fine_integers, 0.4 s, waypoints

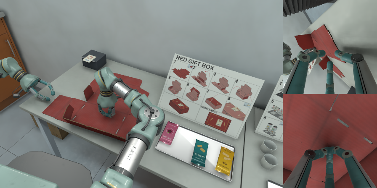R 556 -36 16, 1 0 -100, -100 1 -1, 0, tips 0 -7 145, 5 1 146, -5 2 146. L 545 296 43, -2 -81 -59, 2 59 -81, 30, tips 0 23 147, 20 -11 147, -20 -11 147. Base. Camera -19 -334 746, 72 17 -67, 28 -96 6
55614,-3551,1642,-22034,22268,-75,0,0,-671,14534,496,147,14552,-465,165,14551,54543,29649,4293,-440,-27892,14192,2992,0,2335,14705,1960,-1107,14685,-2003,-1134,14684,0,0,0

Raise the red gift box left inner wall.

55539,-3594,58,-22100,22306,-46,4837,0,2326,12325,-3209,-1847,10941,3225,-1831,10942,54760,28680,2553,-557,-27834,14193,3015,0,2311,14696,1988,-1116,14695,-2024,-1157,14701,2,2,-3
